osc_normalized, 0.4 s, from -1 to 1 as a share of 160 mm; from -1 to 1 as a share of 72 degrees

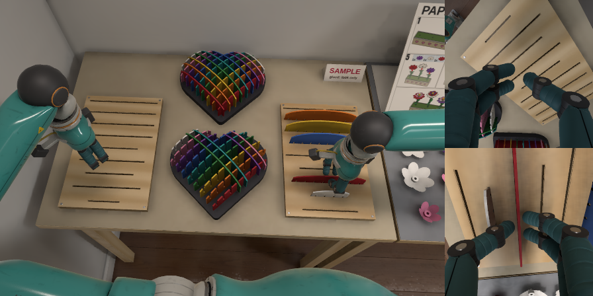R 413 -57 57, 6 1 -100, 99 9 6, 9, tips 0 -14 145, 12 13 146, -12 13 146. L 358 481 141, 1 0 -100, 64 77 1, 10, tips 0 14 146, 12 -13 146, -12 -13 147. Base. Camera 58 170 819, 46 5 -89, 12 -99 1

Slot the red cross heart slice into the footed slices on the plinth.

[0.000, 0.000, 0.000, 0.000, 0.000, 0.000, 1.00, 0.000, 0.033, 0.000, 0.000, -0.039, 0.000, 0.000, -0.038, 0.000, 0.000, 0.000, 0.000, 0.000, 0.000, 0.000, 0.84, 0.000, 0.000, 0.000, 0.000, 0.000, 0.000, 0.000, 0.000, 0.000, 0.000, 0.000, 0.000]
